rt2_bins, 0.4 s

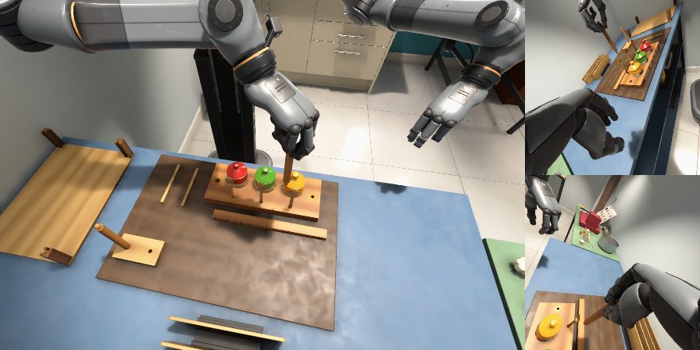R 491 226 288, 7 7 -100, 64 76 10, 7, tips 16 33 124, 24 55 125, 6 58 125, -14 43 56. L 355 550 189, 0 1 -100, -72 70 1, 32, tips 17 -23 123, 26 -71 124, 6 -71 124, -13 -40 66. Base. Camera 785 184 631, -55 -2 -83, -4 100 0

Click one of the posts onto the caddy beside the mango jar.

0 108 180 91 128 128 128 255 128 131 127 128 126 128 128 126 127 128 128 128 128 128 128 128 128 128 171 128 128 128 128 128 128 128 128 128 128 128 128 128 128 128
